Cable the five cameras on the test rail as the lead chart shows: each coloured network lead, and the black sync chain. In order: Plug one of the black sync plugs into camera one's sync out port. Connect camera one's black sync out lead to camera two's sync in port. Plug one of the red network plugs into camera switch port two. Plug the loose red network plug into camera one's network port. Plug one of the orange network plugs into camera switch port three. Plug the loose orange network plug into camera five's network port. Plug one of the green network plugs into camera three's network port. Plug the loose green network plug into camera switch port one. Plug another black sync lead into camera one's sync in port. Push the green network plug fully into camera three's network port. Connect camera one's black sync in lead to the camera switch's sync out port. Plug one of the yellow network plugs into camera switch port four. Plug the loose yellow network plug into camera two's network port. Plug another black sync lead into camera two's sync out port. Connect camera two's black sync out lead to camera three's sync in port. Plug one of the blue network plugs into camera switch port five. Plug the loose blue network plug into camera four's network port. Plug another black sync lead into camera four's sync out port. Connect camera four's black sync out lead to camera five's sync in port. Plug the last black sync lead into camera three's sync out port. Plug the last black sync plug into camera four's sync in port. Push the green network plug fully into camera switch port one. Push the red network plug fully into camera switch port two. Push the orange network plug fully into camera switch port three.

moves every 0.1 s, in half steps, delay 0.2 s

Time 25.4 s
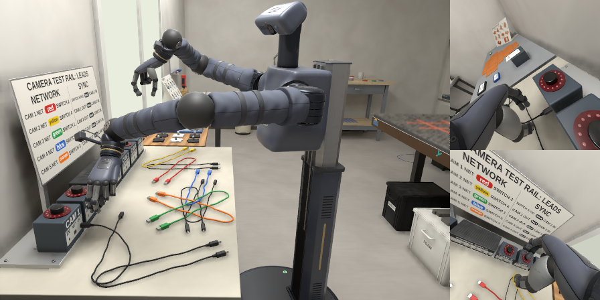C519 R427546568499600496402500520039t515520625i524575626m506573625r490540566l479539560e475523639 L414608460491600496506504600032t513477624i523430625m507430625r490459562l478460556e484538445

R510536606497524499500t500502500i500499500m500499500l501500500 L515508540503564496500r500500502
R511534601500520500500 L510508540502564499500r500500502l500500501
R513532595500514500500i500501500 L506506540502566499500l500500501e520490473
R511526583500508500500 L500506538502566499500e519488476
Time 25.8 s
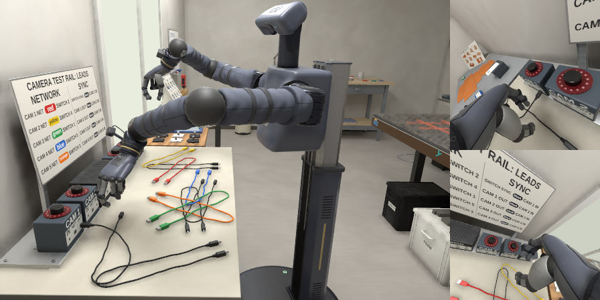C519 R429555594497600493408500540032t515523624i524570625m506570625r490540566l479539559e491531658 L420609470492600502555503583034t515478624i523429626m506429625r490459564l479461558e491534435

R507522567 L496508539502564499500
R502512538 L492510541502564499500
L490514540502564499500
R499500498 L490524533502558499500
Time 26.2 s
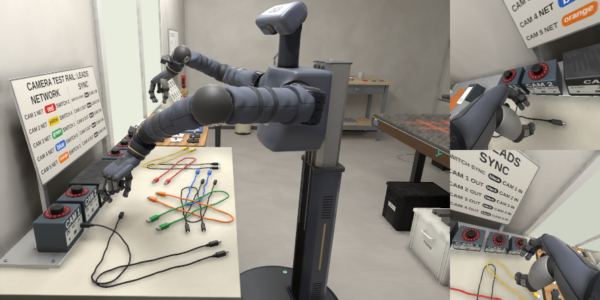C519 R431560610497600493410500544033t515522625i524571625m506571625r490540566l479539560e500534665 L420610478495600505585502553034t515478624i523429626m506429625r490459565l479461559e493533432

L491532525502550499500
L495544516502534499500
L498548505500518500500
L502544499
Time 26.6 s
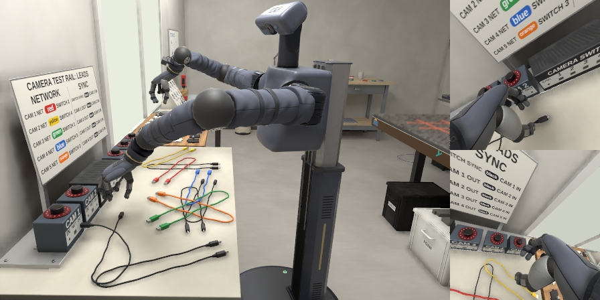C519 R431560611497600494410500544033t515522625i524571625m506571625r490540566l479539560e502535666 L418615486499600507599500512034t515478624i523429626m506429625r490459565l479461559e494535430

L501530497
L500516500
L500504500
hold
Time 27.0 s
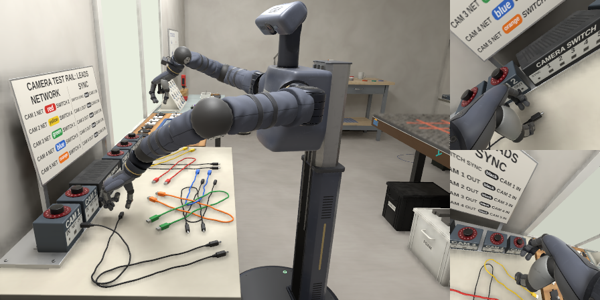C519 R431560611497600494410500544033t515522625i524571625m506571625r490540566l479539560e502535666 L418624486500600507600500503034t515478624i523429626m506429625r490459565l479461559e493540431

hold
L501514502t500496500i500505500m500504500
L500526504500498500500t500495500m500505500
L499530503t500495500i500505500
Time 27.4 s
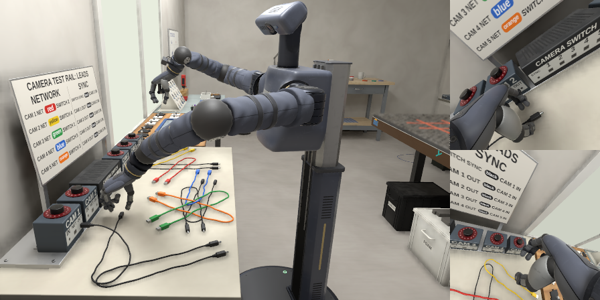C519 R431560611497600494410500544033t515522625i524571625m506571625r490540566l479539560e502535666 L418624486499600507600500504034t515478624i523429626m506429625r490459565l479461559e493540431

L500528500t500499500i500501500m501500500
L502522499t500493498i500504499m500504499l500500499
L500512500t500498500i500501500m500502500l500500501
Lt500494499i500504499m500503499l500499500
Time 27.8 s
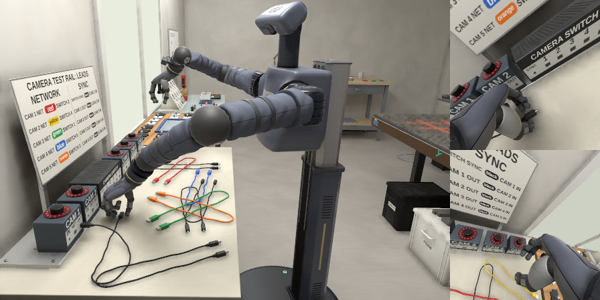C519 R431560611497600494410500544033t515522625i524571625m506571625r490540566l479539560e502535666 L418631487499600507600500504025t515473624i523434626m506433625r490459565l479461559e492544432

L502504499t501489497i499506498m500505498r500500497l501499498
R500500500 Lt501484495i499508497m500507497
Lt500504501i501497501m500498501r500500501l500500501
Lt499509503i501495502m500496503r500500502l500500502
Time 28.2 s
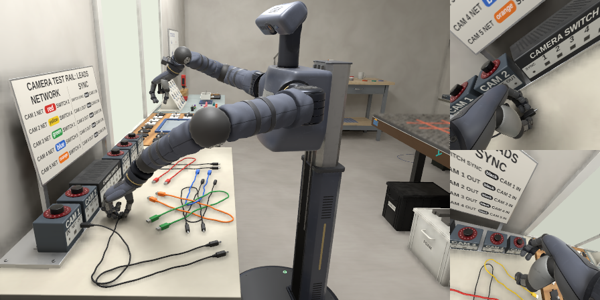C519 R431560611497600494410500544033t515522625i524571625m506571625r490540566l479539560e502535666 L418632487499600507600501504011t516464622i523439624m506438623r490459564l479460558e492545433

Lt500499500i500499500m500499501
Lt502481493i499509497m500508497r500500498l500500498
Lt504466484i497518493m499516493r500500497
L500502500t504469484i498516494m499516493l501500497
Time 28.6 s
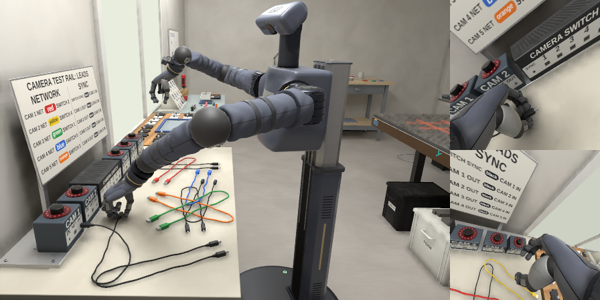C519 R431560611497600494410500544033t515522625i524571625m506571625r490540566l479539560e502535666 L418631487499600507600501504014t515467623i523437625m506437624r490459565l479460559e492545433

L500496500t504471485i498516494r500500497l501499498
L500476500r500500497l501499498
L500458500500494500500l501500498
L500450500500478500500r500499497l500500498e496470502
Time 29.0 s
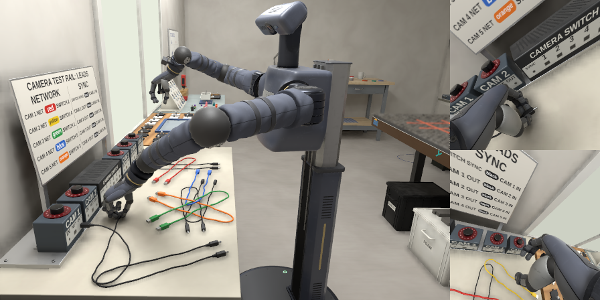C519 R431560611497600494410500544033t515522625i524571625m506571625r490540566l479539560e502535666 L418631487499600507600500504006t516461622i524440624m506440624r490459562l479460556e492545433

L502450499502460499500e492470511
L503456496502448499500t503472486r500499497l500500498e490478515
L506464490499442498500
L509470484499438498500r500499498l500499498
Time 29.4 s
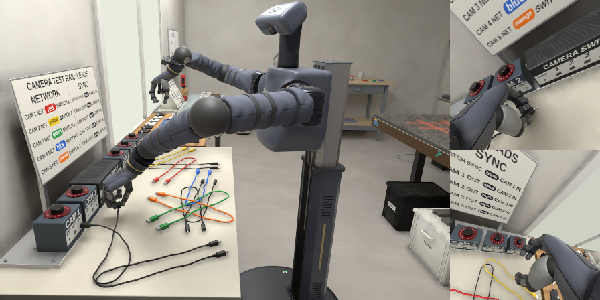C519 R431560611497600494410500544033t515522625i524571625m506571625r490540566l479539560e502535666 L418621486498600507597500525006t516461622i524440624m506440624r490459559l479460554e492539433

L514476479499438498500
L514480475499438498500
L514482475500438500500
L513486473500438500500
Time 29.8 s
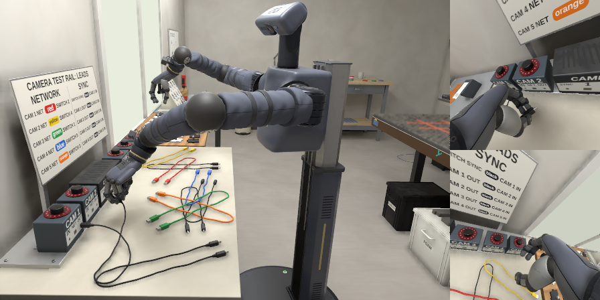C519 R431560611497600494410500544033t515522625i524571625m506571625r490540566l479539560e502535666 L421615482496600506576500565006t516461622i524440624m506440624r490458557l478459552e489537436

L514492472499438498500
L515496469499438498500
L514502467499442498500
L507510471499448498500
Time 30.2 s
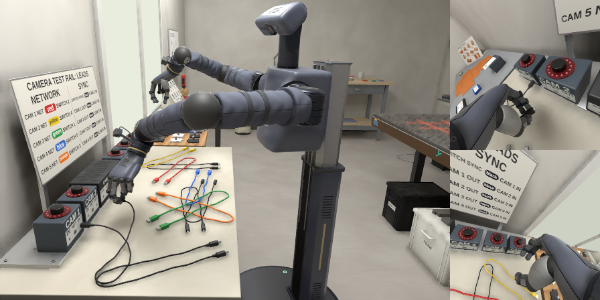C519 R431560611497600494410500544033t515522625i524571625m506571625r490540566l479539560e502535666 L423612476493600503539499592006t516461622i524440624m506440624r490458557l478459552e487537440

L497518477499458498500
L481524490500474500500
L471522497500488500500
L470512500
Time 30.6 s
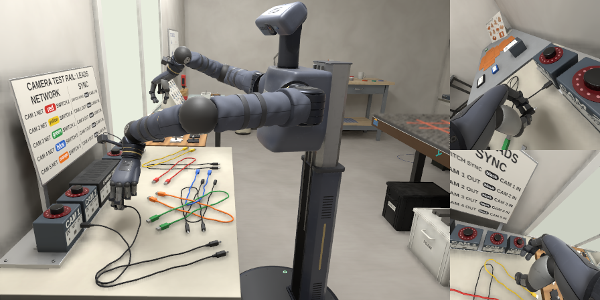C519 R431560611497600494410500544033t515522625i524571625m506571625r490540566l479539560e502535666 L424615471493600501505500600006t516461622i524440624m506440624r490458557l478459552e485541444

L479504500498498501500
L488500499
L497500499t503473487r500499499l500499499
hold
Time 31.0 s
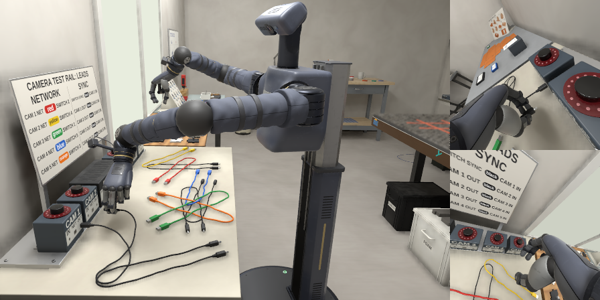C519 R431560611497600494410500544033t515522625i524571625m506571625r490540566l479539560e502535666 L418617471493600500501500600006t516461622i524440624m506440624r490458557l478459552e482544449

hold
L482512505491502500500
L466524509483502502500
L460526510488500502500
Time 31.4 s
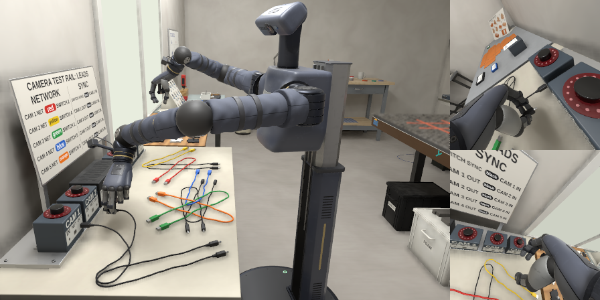C519 R431560611497600494410500544033t515522625i524571625m506571625r490540566l479539560e502535666 L418617470493600499501501600006t516461622i524440624m506440624r490457556l478458551e482544450

L462518505
L470510500498500501500t502474487m499514493
L478504498
L483500498
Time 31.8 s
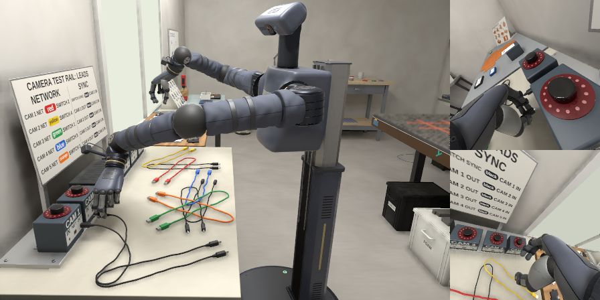C519 R431560611497600494410500544033t515522625i524571625m506571625r490540566l479539560e502535666 L410622472492599492501508600006t516461622i524440624m506440624r490457556l478458551e479549461

L487500500
L489500501
L492500502
L496500500
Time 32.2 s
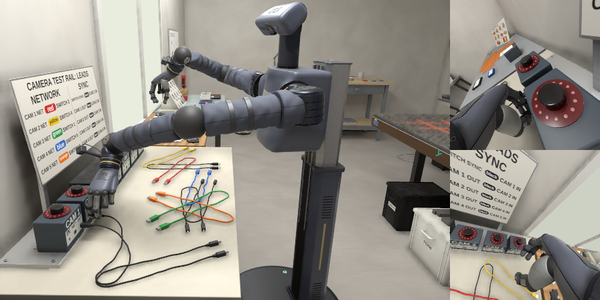C519 R431560611497600494410500544033t515522625i524571625m506571625r490540566l479539560e502535666 L406622472492599492501509600006t515461622i524440624m505440624r490457556l478458551e478550465

hold
hold
L492500502t504473486i497516493m500515492
L488500502
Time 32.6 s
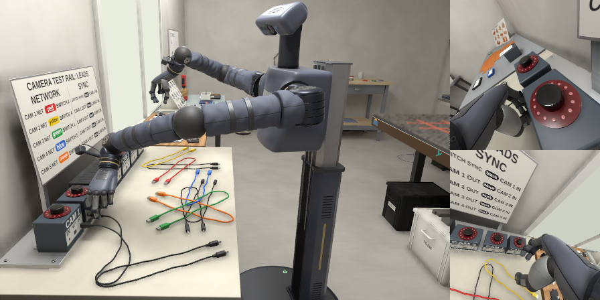C519 R431560611497600494410500544033t515522625i524571625m506571625r490540566l479539560e502535666 L406622472492599491501509600006t515461622i524440624m505440624r490457556l478458551e478551466

L487500505
L483500507
L480502506501500502500
L480502506
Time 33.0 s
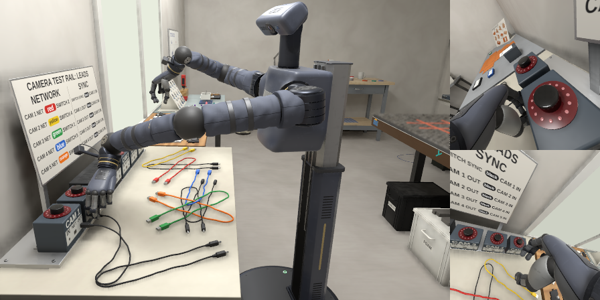C519 R432560611497600494410500544033t515522625i524571625m506571625r490540566l479539560e502535666 L405622472492599491501509600006t514461622i523440624m505440624r490457556l478458551e477551468

L480502506
R496502502 L481502508
L481502508
L481502508t507471485i498516494m500515493
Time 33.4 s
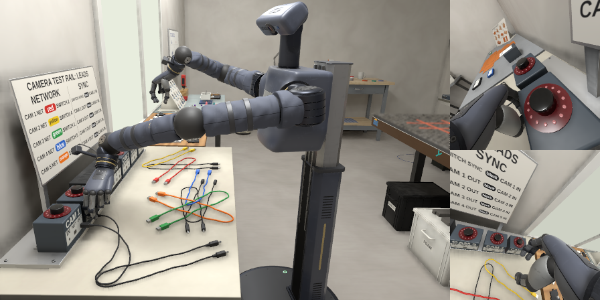C519 R432560611497600494410500544033t515522625i524571625m506571625r490540566l479539560e502535666 L403622472492599491500509600006t512461622i523440624m505440624r490457556l478458551e477552472

L481502508
hold
hold
hold
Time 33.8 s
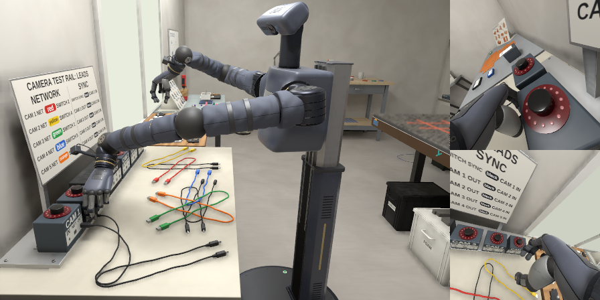C519 R432560611497600494410500544033t515522625i524571625m506571625r490540566l479539560e502535666 L402622472492599491500509600006t510460621i521439624m505439624r490457556l478458551e477553474

L496502502t505485494i500508497m501508496
L508500498t501500500i500501500m500501500
L510494497t499501500i500499500m500499500
L506488499t499503500i499498500m499498500
L507476501t499503500i499496500m499496500
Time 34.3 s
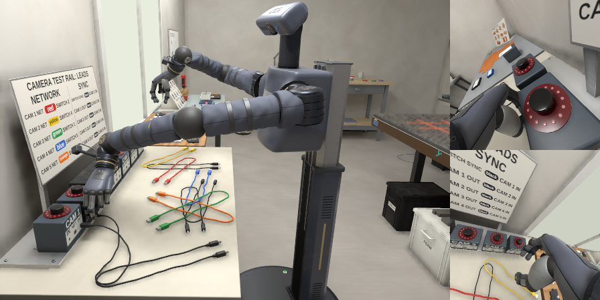C519 R431560611497600494410500544033t515522625i524571625m506571625r490540566l479539560e502535666 L403622472491599491501509600008t511461622i522438625m505438624r490457556l478458551e477552470

R504498498 L510464497t501511501i500491500m500492500r500501502l500501501
L519456497t502512501i501492500m501492500r500503503l501502505
L529452498t503511502i502496501m502495501r500502506l500501503
R499500498 L551450506502500499500t503506501r500501504l501502505
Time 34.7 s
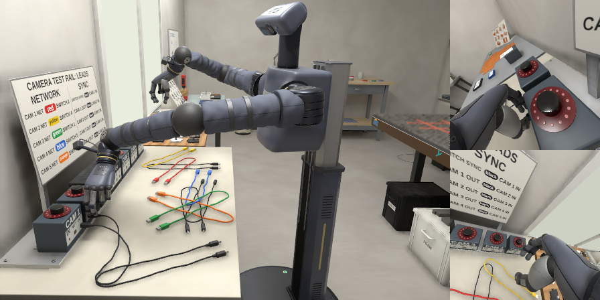C519 R431560611497600494410500545033t515522625i524571625m506571625r490540566l479539560e502535666 L404618472491599492501509600017t511466622i521434625m504434625r490457556l478458551e477548466

R501500502 L573448517504500498500t502503501i501500500r500500503l500500503
L584452534508500498500i501500500r500500502
L585458547510500497500r500500502l500500502e517456464
L578464551510500497500t501501500r500500502e512440484
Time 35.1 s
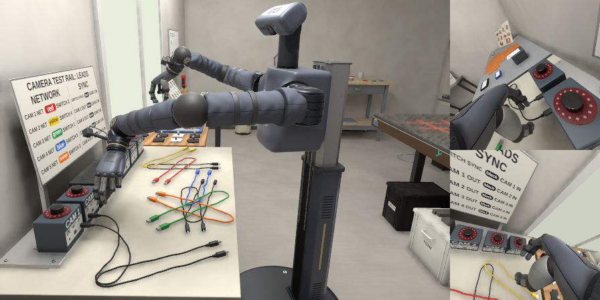C519 R431560611497600494410500544033t515522625i524571625m506571625r490540566l479539560e502535666 L415607473491599493501507600033t514476624i523429626m506429626r490459561l478460556e480539455

R500500500 L570468546508500498500r500500502e510436497
L560472540505500497500r500500502l501500501e508440507
L549478532r500500502e504458512
L529488521e502476508
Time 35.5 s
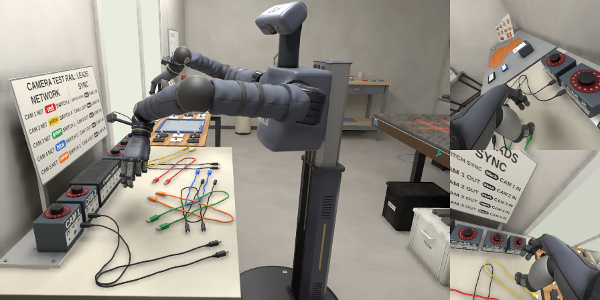C519 R431560611497600494410500544033t515522625i524571625m506571625r490540566l479539560e502535666 L432599483491600499502501600034t515478624i524429626m506429626r490459564l478460558e483528450

Ll500501501e500494504
hold
hold
B500500499
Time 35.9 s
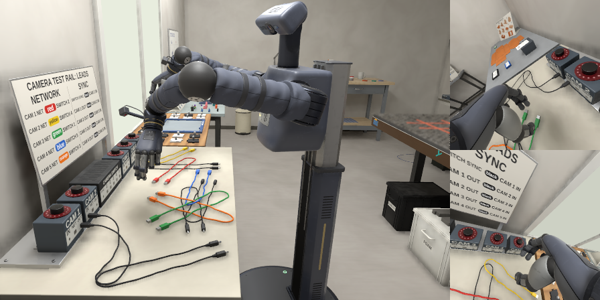C519 R431560611497600494410500544033t515522625i524571625m506571625r490540566l479539560e502535666 L439596488492600500502500600034t515478624i524429626m506429626r490460566l479460559e484522451

B500500492
B500500480
L499500503 B500500465
R500502504500502500500 B500500451
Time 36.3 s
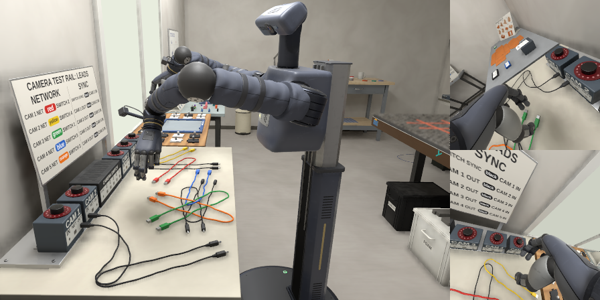C519 R432560612497600494411500545033t515522625i524571625m506571625r490540566l479539560e503535666 L438596489493600500502500600034t515478624i524429626m506429626r490460566l479461560e483522452

R503500505 L500498504 B500500440
B500500433
L501498502 B500500428
R503500501 B500500426
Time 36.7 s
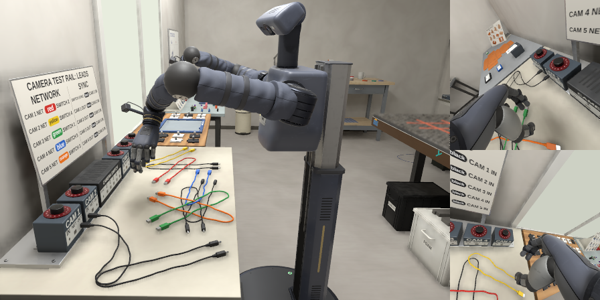C519 R443560630496600495418500557033t515522625i524571625m506571625r490540566l479539560e520535674 L432596507493600501516500599034t515478624i524429626m506429626r490460566l479461560e472522464

B500500427
B500500431
B500500438
R499498498 B500500448
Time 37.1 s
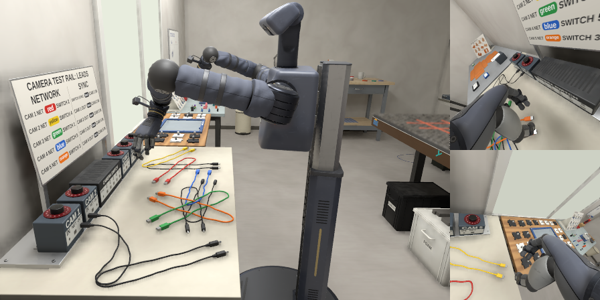C519 R465560655495600495432500574033t515522625i524571625m506571625r490540566l479539560e550535681 L428596537493600503537500593034t515478624i524429626m506429626r490460566l479461560e458522487

B500500460
R496498497 B500500474
R495500496 L498500496 B500500489
L499500494
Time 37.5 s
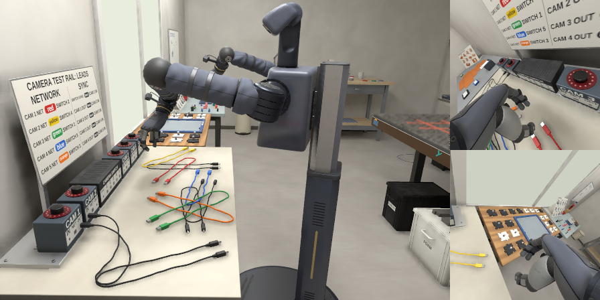C519 R485560670494600496445500584033t515522625i524571625m506571625r490540566l479539560e573535682 L429596560494600504551500586034t515478624i524429626m506429626r490460566l479461560e451522505

hold
L499500498
hold
L501500502
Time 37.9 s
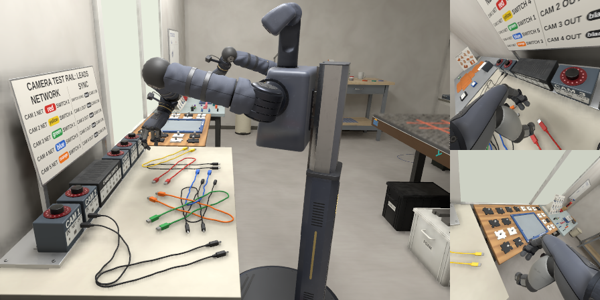C519 R487560671494600496447500585033t515522625i524571625m506571625r490540566l479539560e575535682 L430596562494600504553500585034t515478624i524429626m506429626r490460566l479461560e450522507

hold
hold
L506522499500492500500
L511542499500482500500
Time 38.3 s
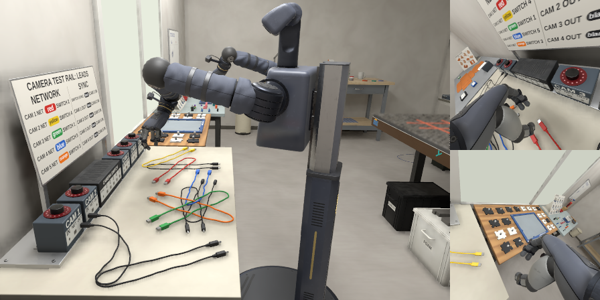C519 R487560671494600496447500585033t515522625i524571625m506571625r490540566l479539560e575535682 L430596562494600504553500585034t515478624i524429626m506429626r490460566l479461560e450522507

L511542499500462500500
L507528501500444500500e505514538
L504522500500434500500e507508539
L504518500500432500500
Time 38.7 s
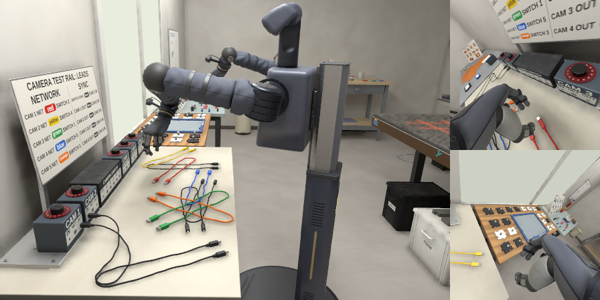C519 R487560671494600496447500585033t515522625i524571625m506571625r490540566l479539560e575535682 L431602562493600503540500592034t515478624i524429626m506429626r490460566l479461560e449527510

L504518500499432498500
L503518501500432500500
L504518498500432500500
L504516498502432499500
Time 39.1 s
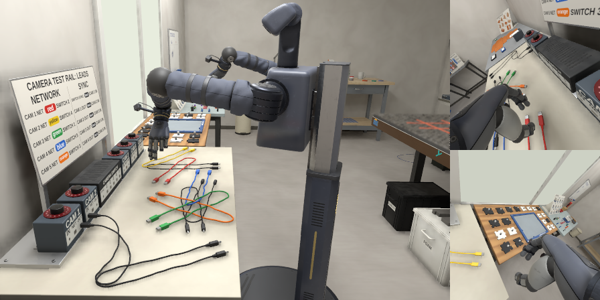C519 R487560671494600496447500585033t515522625i524571625m506571625r490540566l479539560e575535682 L432607562493600499490500600034t515478624i524429626m506429626r490460566l479461560e450531517

L503516501502430499500
L502518499500430500500
L502520499500432500500
L502520499500434500500
